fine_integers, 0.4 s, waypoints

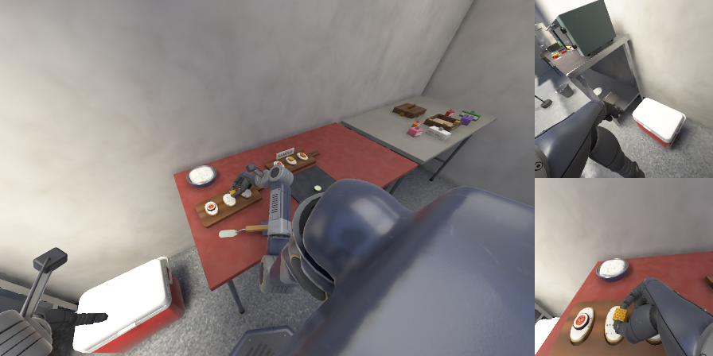R 516 -375 71, 37 61 -70, 86 -51 0, 9, tips 15 29 125, 15 63 125, 7 44 66, -10 41 59, -21 40 54. L 433 130 173, 18 -21 -96, -73 -68 1, 96, tips 15 12 123, 21 -106 124, 4 -106 125, -13 -107 122, -28 -104 102. Base. Head -51 43. Camera 86 -65 623, 46 -57 -68, -78 -63 0
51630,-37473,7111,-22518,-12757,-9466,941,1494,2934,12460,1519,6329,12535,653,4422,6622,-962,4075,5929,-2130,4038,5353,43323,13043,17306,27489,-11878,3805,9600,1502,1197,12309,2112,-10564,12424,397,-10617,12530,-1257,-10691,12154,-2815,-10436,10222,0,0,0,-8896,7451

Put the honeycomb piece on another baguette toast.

51918,-37024,6670,-22496,-12768,-9445,0,1503,3737,12236,1608,5647,12358,643,4420,6609,-976,4049,5984,-2097,4037,5341,43309,13017,17316,27490,-11882,3815,9600,1501,1195,12310,2112,-10562,12425,397,-10616,12531,-1257,-10692,12153,-2816,-10436,10223,0,-1,4,-8889,7451
